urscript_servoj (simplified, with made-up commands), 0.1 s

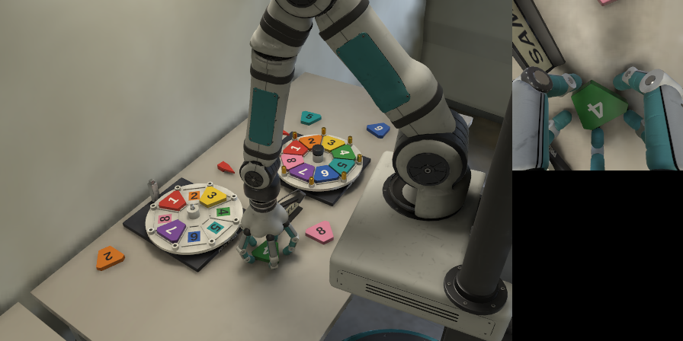R joints -8 30 140 1 10 -88, 378 46 16, 0 0 -100, -9 100 0, 72, tips 0 -44 146, 41 -14 146, 26 35 146, -26 36 146, -42 -13 146. Torso joints 708. Base. Camera -21 733 912, 40 -66 -63, -89 -46 -7
servoj([-0.1384, 0.5315, 2.4378, 0.0175, 0.1700, -1.5349])
rq_move(139)
set_thumb([0.000, -0.044, 0.146])
set_index([0.041, -0.014, 0.146])
set_middle([0.026, 0.035, 0.146])
set_ring([-0.026, 0.036, 0.146])
set_little([-0.042, -0.013, 0.146])
set_torso([0.708])
set_base([0.000, 0.000, 0.0000])

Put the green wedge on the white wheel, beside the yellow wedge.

servoj([-0.1379, 0.5312, 2.4366, 0.0147, 0.1718, -1.5283])
rq_move(149)
set_thumb([0.000, -0.041, 0.146])
set_index([0.038, -0.012, 0.146])
set_middle([0.023, 0.032, 0.146])
set_ring([-0.023, 0.032, 0.146])
set_little([-0.038, -0.012, 0.146])
